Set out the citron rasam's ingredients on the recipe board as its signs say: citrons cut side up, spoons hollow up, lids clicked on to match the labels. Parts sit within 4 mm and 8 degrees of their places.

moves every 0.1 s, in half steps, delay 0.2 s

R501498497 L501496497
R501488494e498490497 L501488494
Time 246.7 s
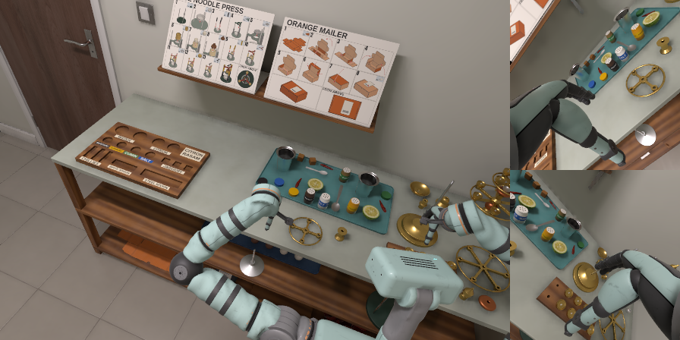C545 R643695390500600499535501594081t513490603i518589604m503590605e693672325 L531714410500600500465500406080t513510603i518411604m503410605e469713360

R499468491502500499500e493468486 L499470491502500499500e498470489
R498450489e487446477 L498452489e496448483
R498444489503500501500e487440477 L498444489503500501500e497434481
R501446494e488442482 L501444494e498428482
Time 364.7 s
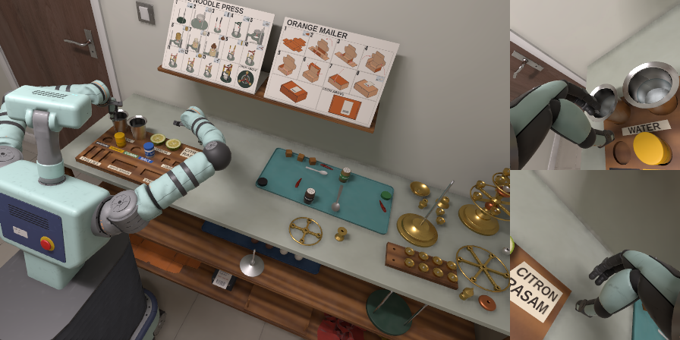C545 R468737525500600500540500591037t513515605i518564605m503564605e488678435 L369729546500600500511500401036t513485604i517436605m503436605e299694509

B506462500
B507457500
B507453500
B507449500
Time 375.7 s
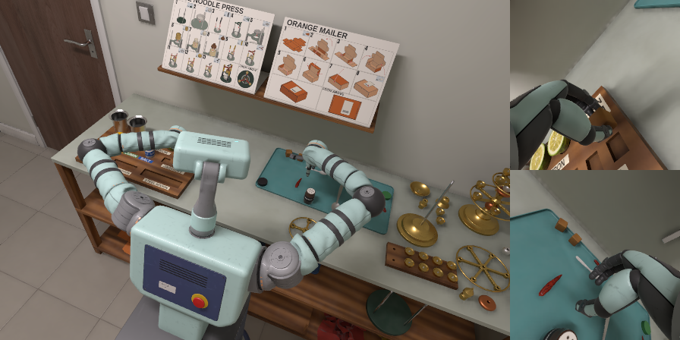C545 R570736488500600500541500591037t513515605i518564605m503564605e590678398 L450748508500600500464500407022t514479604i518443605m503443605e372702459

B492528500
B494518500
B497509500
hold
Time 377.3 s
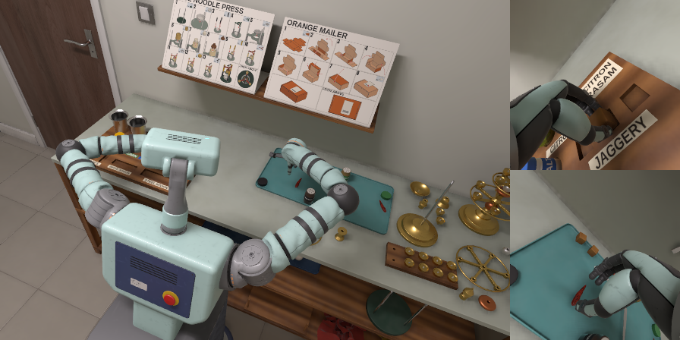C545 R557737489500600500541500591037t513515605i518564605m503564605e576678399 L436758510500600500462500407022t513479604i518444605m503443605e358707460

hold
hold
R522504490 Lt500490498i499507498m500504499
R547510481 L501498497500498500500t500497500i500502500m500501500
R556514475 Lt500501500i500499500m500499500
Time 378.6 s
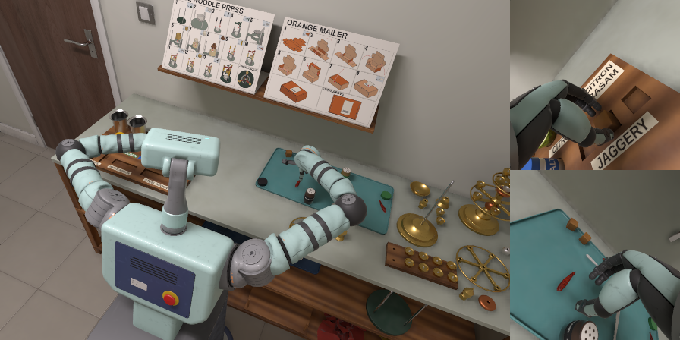C545 R569740484500600500541500591037t513515605i518564605m503564605e581681392 L439752512500600500466500406036t513485605i518436605m503436605e361705462

L570484533500466500500
L571488532503466501500
L570490530503468501500
L561492527502474499500
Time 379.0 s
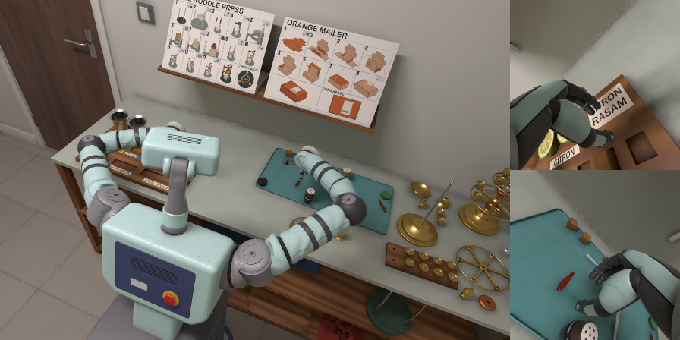C545 R569740484500600500541500591037t513515605i518564605m503564605e581681392 L454749519500600499489500401037t513486605i518435605m503436605e379708472

L545494521502482499500
L524494511503490501500
hold
L499498498500500500500
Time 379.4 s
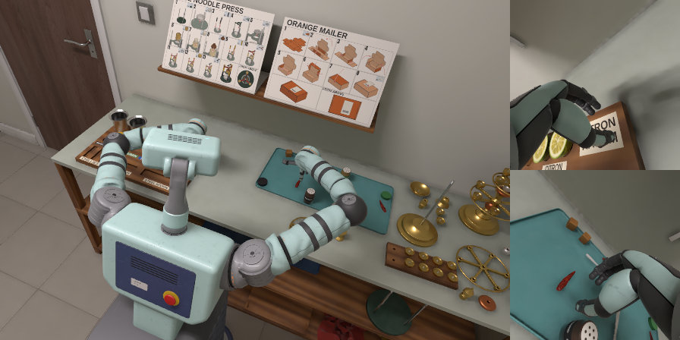C545 R569740484500600500541500591037t513515605i518564605m503564605e581681392 L464748524500600500503500400037t513486605i518435605m503436605e393708476

hold
hold
hold
hold
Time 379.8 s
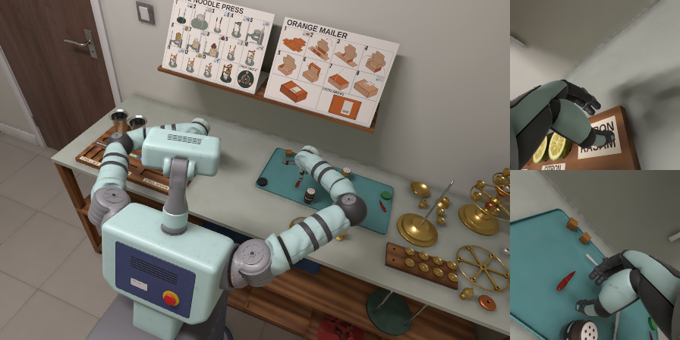C545 R569740484500600500541500591037t513515605i518564605m503564605e581681392 L464748525500600500504500400037t513486605i518435605m503436605e394708476

B502503500
B510511500
B520521500
B529530500
B535537500
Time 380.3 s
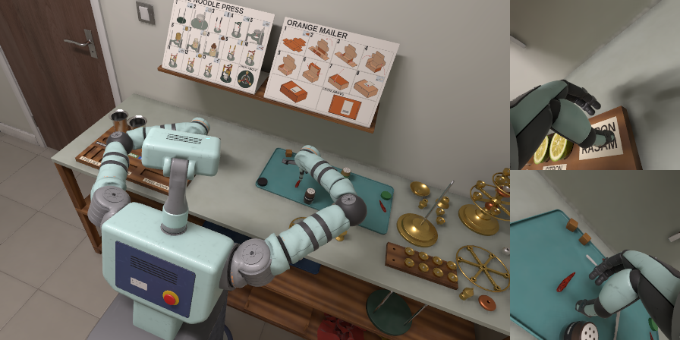C545 R567740489499600500541500591037t513515605i518564605m503564605e578681398 L462747529499600501504501400037t513486605i518435605m503436605e391708482

B538541500
B538541500
B535537500
B528530500
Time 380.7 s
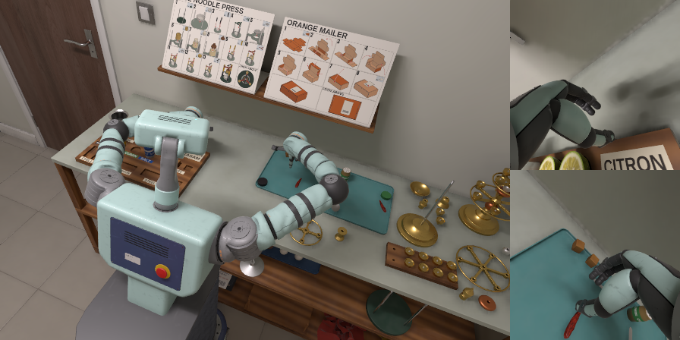C545 R557741509500600499541501591037t513515605i518564605m503564605e568681419 L452748549500600500504500400037t513486605i518435605m503436605e381708503

B519521500
B509510500
hold
hold
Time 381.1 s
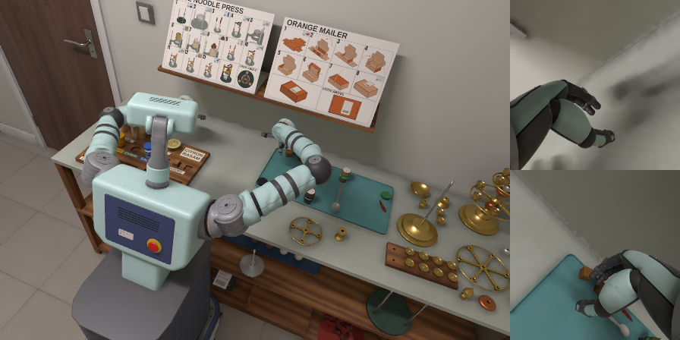C545 R550740524500600499541501591037t513515605i518564605m503564605e562681430 L445748564500600500504500400037t513486605i518435605m503436605e375708515

hold
hold
hold
hold
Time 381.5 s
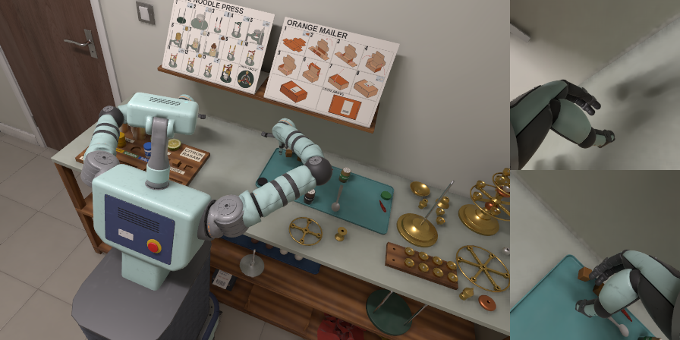C545 R551740522500600500541500591037t513515605i518564605m503564605e562681431 L446747562500600500504500400037t513486605i518435605m503436605e375708515

hold
hold
hold
R519506497 L514496493
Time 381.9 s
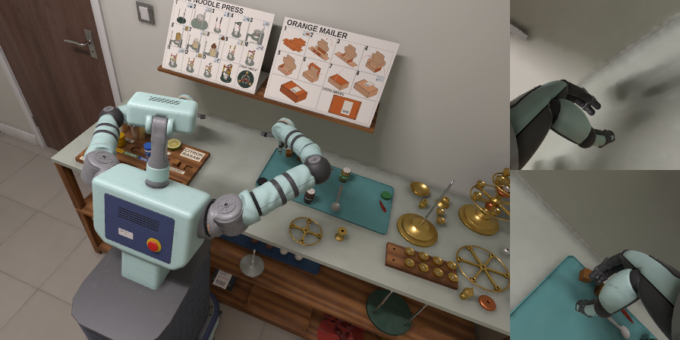C545 R550740523500600500541500591037t513515605i518564605m503564605e562681431 L445748563500600500504500400037t513486605i518435605m503436605e375708515

R541518497 L531492485
R566528502 L550488477
R580532509 L563486473
R581528528 L568486469
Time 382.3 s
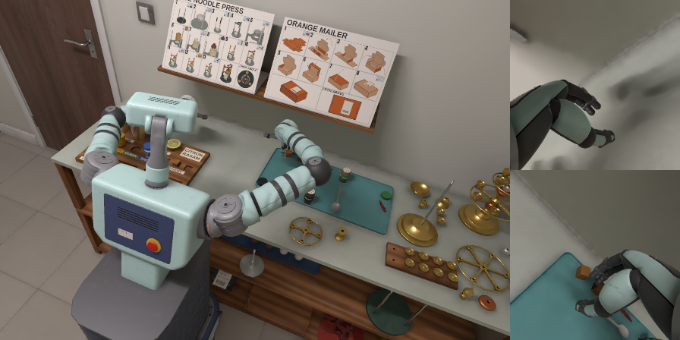C545 R557743523500600500541500591037t513515605i518564605m503564605e564684430 L450747561500600500504500400037t513486605i518435605m503436605e380708516

R573520545 L567486471
R550510551 L551488476
R528500546 L536490481
R509496525 L517492489
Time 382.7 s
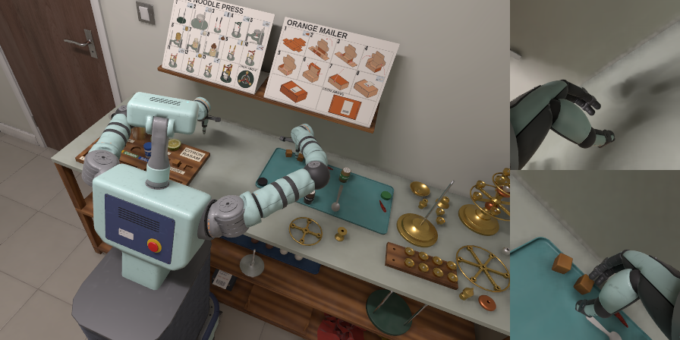C545 R574750530499600499541501591037t513515605i518564605m503564605e561691437 L465745555499600500504500400037t513486605i518435605m503436605e393706516

R497496507
hold
hold
hold
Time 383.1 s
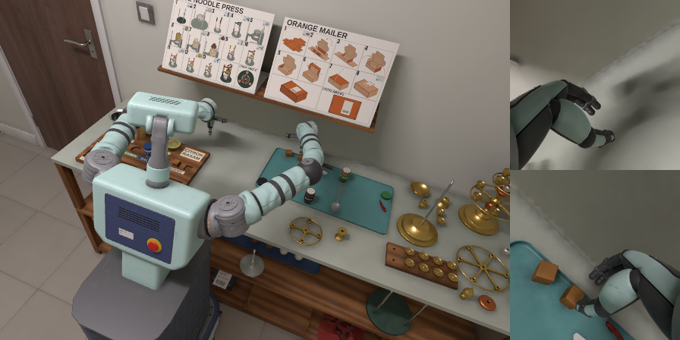C545 R576750535500600500541500591037t513515605i518564605m503564605e559693441 L469744554500600500504500400037t513486605i518435605m503436605e396706516

hold
hold
R496494498 L497498499
hold
hold
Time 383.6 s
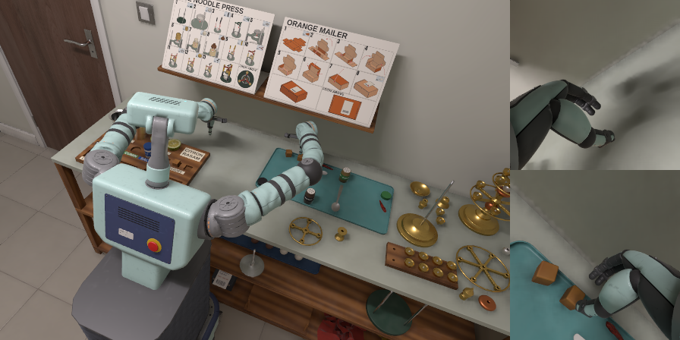C545 R576750536500600500541500591037t513515605i518564605m503564605e559693441 L469744554500600500504500400037t513486605i518435605m503436605e395706516

hold
R498512497502498499500
R498526497502496499500
R499534498500496500500
R499534498500496500500t500504500i500497500m500498500
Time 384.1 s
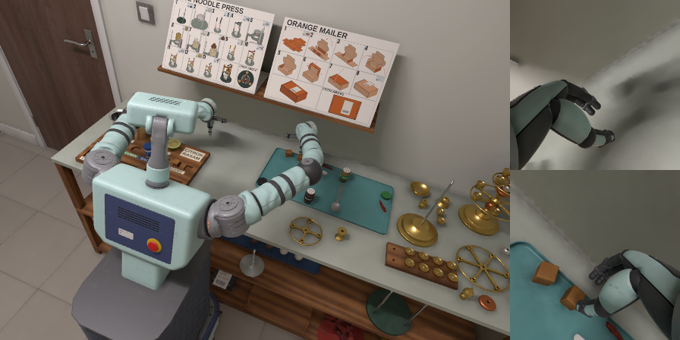C545 R576753535500600500540500592037t513515605i518564605m503564605e560695441 L469744554500600500504500400037t513486605i518435605m503436605e395706516

R498528497t500507500i500495500m500495500e493516512
R498518497i500495500
R496506498t500505500i500495500m500496500
Rt500505500i500495500m500496500
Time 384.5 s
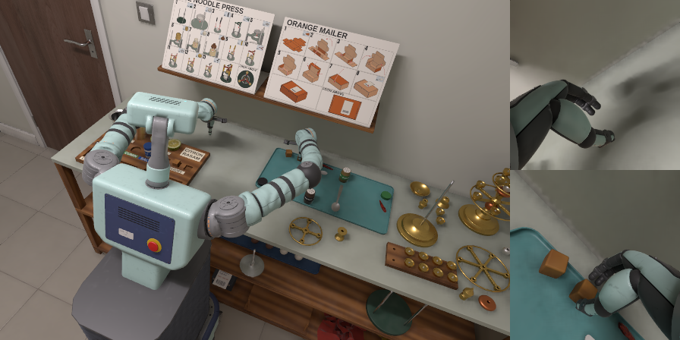C545 R577760536500600500538500592030t513519605i518561605m503561605e559697442 L469744554500600500504500400037t513486605i518435605m503436605e395706516

Rt500500499i500499500m500501500
Rt500505499i500497499m500499500
Rt501511497i500494498m500498499
Rt501515497i499491498m500496499
hold
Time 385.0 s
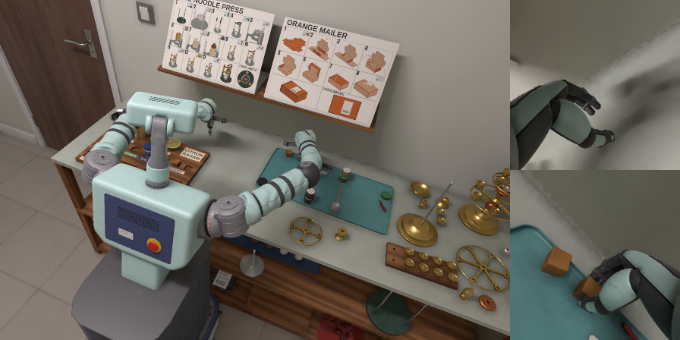C545 R576760536500600500538500592025t513521604i518558605m503559605e559698442 L469744554500600500504500400037t513486605i518435605m503436605e395706516

Rm500495499
R498492497i500491498
R497472495t501512496
R492454488
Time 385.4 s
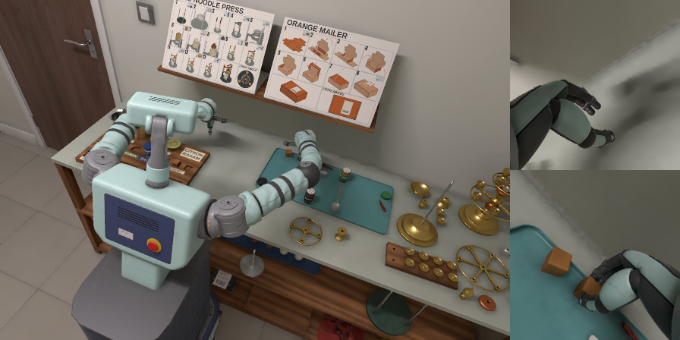C545 R576760536500600500538500592023t513523605i517558605m503559605e559698442 L469744554500600500504500400037t513486605i518435605m503436605e395706516

R476460456
R454476427
R429486429
R408490448
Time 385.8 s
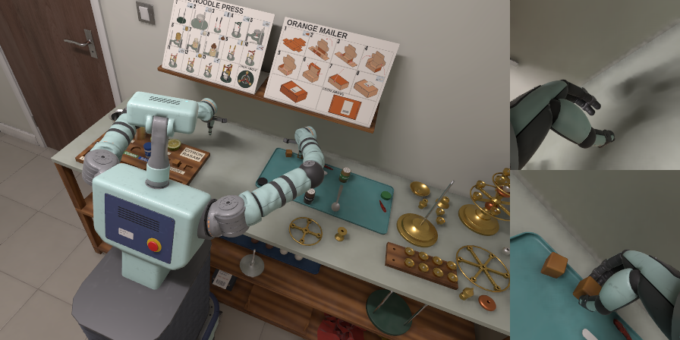C545 R572753527501600501538499592023t513523604i518558605m503558605e564691432 L469744554500600500504500400037t513486605i518435605m503436605e395706516

R395490468498498501500
R391490480e488480518
R390488486
R390488486
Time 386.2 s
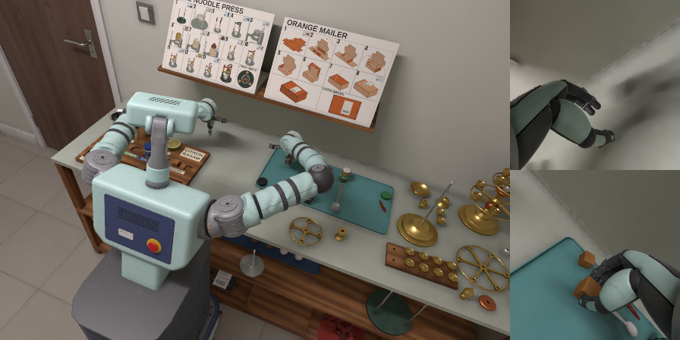C545 R553752520501600501537499593023t513523604i518558605m503558605e564685429 L469744554500600500504500400037t513486605i518435605m503436605e396706516

R390486486
R390486486498498501500
R392488485
R396488487e463482549
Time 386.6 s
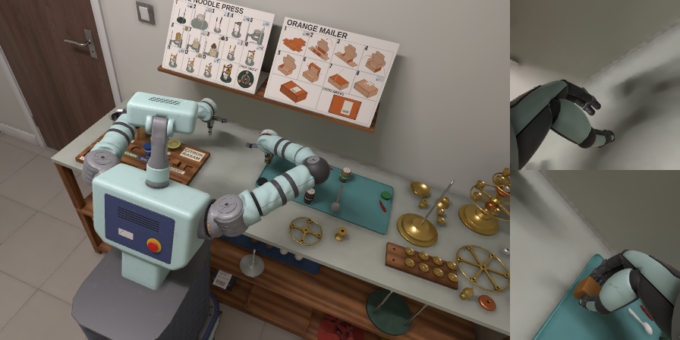C545 R527749516500600500537500593023t513523604i518558605m503558605e560682436 L469744554500600500504500400037t513486605i518435605m503436605e396706516

R412490491e462480544
R434492491e470490534
R464494493
hold
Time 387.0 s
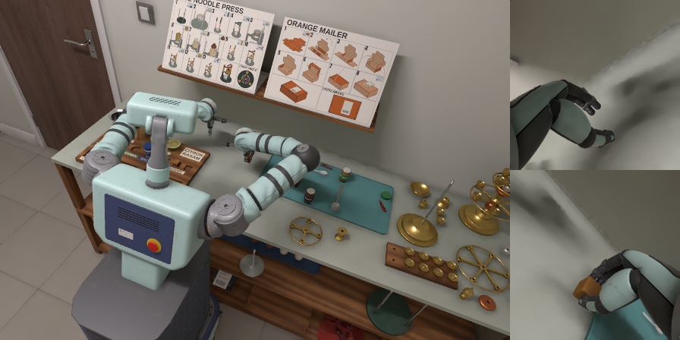C545 R509748514500600500537500593023t513523604i518558605m503558605e552678445 L468744554500600500504500400037t513486605i518435605m503436605e396706516

hold
hold
hold
hold
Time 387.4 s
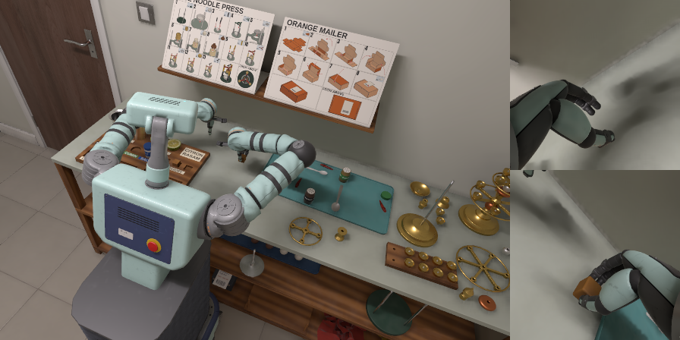C545 R507748514500600500537500593023t513523604i518558605m503558605e551678445 L469744554500600500504500400037t513486605i518435605m503436605e396706516

hold
hold
R502496499
hold
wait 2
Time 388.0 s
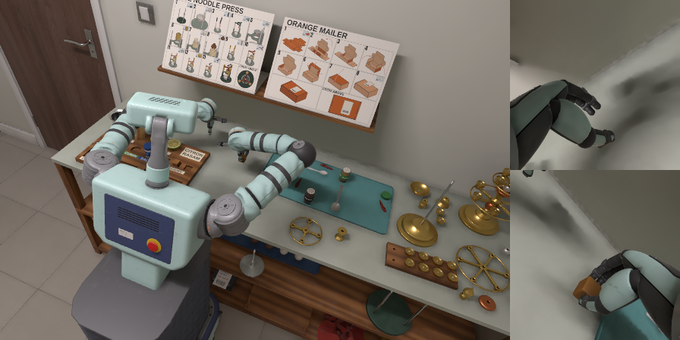C545 R507748514500600500537500593023t513523604i518558605m503558605e552678445 L468744554500600500504500400037t513486605i518435605m503436605e396706516

B498503500
B494511500
B487522500
B480533501
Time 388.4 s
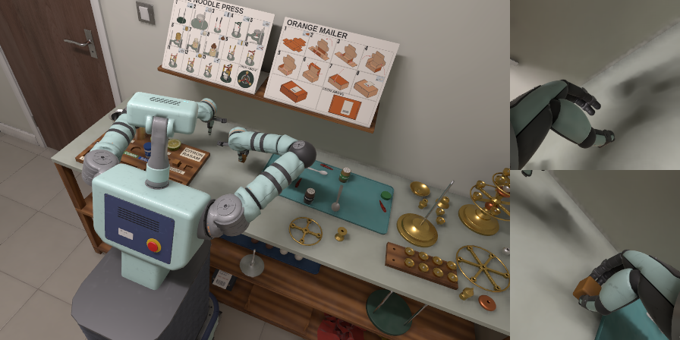C545 R505748513499600500537501593023t513523604i518558605m503558605e549678445 L466745554499600500504500400037t513486605i518435605m503436605e393706516

B475542501
B472548501
B469551501
B469552501
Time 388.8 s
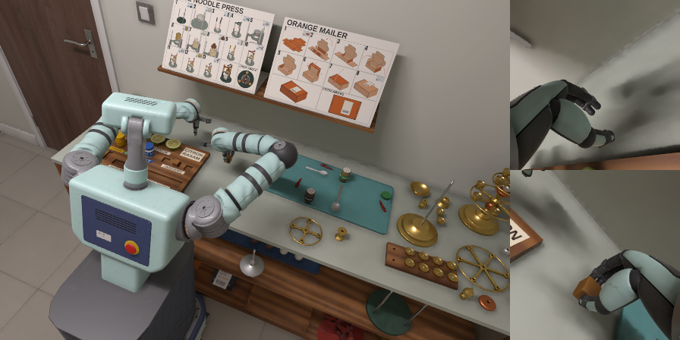C545 R481747510500600500536500593023t513523604i518558605m503558605e529678442 L442744550500600500504500400037t513486605i518435605m503436605e372706512

B470550500
R499498498 B473546500
B477538501
B483529501
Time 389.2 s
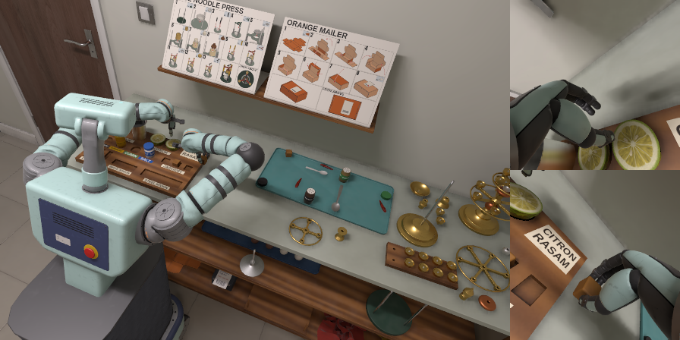C545 R459747506500600500536500593023t513523604i518558605m503558605e504678437 L420744546500600500504500400037t513486605i518435605m503436605e348706508

B489518501
hold
hold
hold
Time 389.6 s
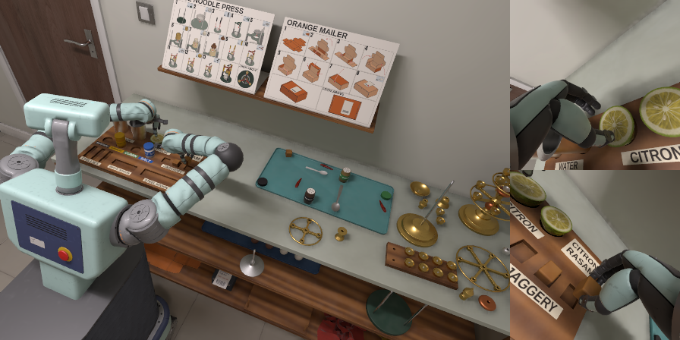C545 R448747504500600500536500593023t513523604i518558605m503558605e494678436 L409744544500600500504500400037t513486605i518435605m503436605e338706506

hold
hold
hold
hold
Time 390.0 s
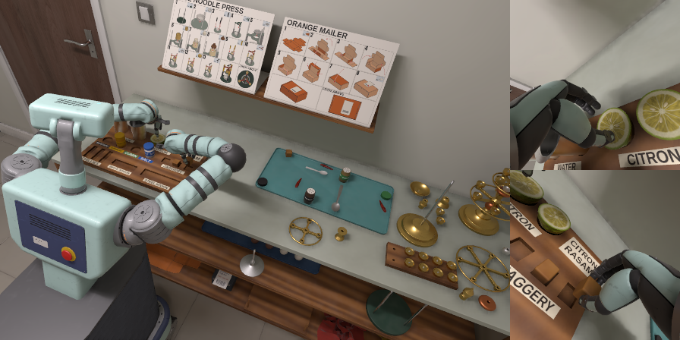C545 R449748504500600500536500593023t513523604i518558605m503558605e494678436 L410744544500600500504500400037t513486605i518435605m503436605e338706506

hold
hold
hold
R496518501
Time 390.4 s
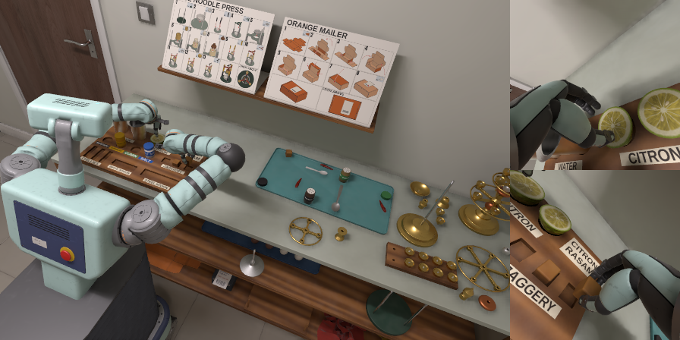C545 R449748504500600500536500593023t513523604i518558605m503558605e494678436 L410744544500600500504500400037t513486605i518435605m503436605e338706506

R493538504
R497538502
R500528500
R499520498
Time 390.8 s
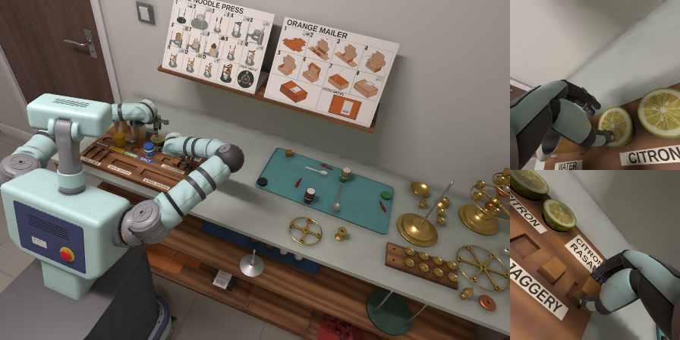C545 R448755505500600500536500593023t513523604i518558605m503558605e494682438 L410744544500600500504500400037t513486605i518435605m503436605e338706506

R498516497
R499508498
hold
hold
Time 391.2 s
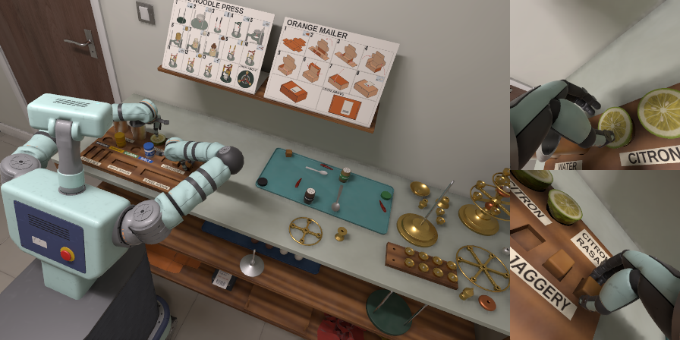C545 R448758505500600500536500593023t513523604i518558605m503558605e494685440 L410744544500600500504500400037t513486605i518435605m503436605e338706506

Rt501509498i499493498m501496498
Rt500503500i500498500m500499500
Rt500499500i500501500m500501500
Rt500499500i500502500m500502500
Rt500499500i500502500m500502500
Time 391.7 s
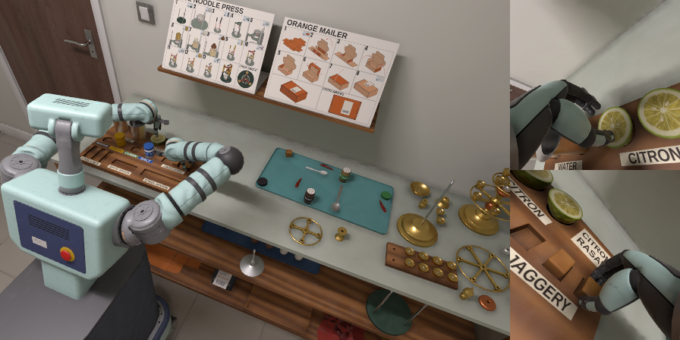C545 R448758505500600500536500593027t512520604i518559605m503560605e494685440 L410744544500600500504500400037t513486605i518435605m503436605e338706506

R499494498t500498500i500503500m500503500
R499476498t500494500i500506500m500506500
R505458497i500505500m500504500
R531452496i500503500
R562458495
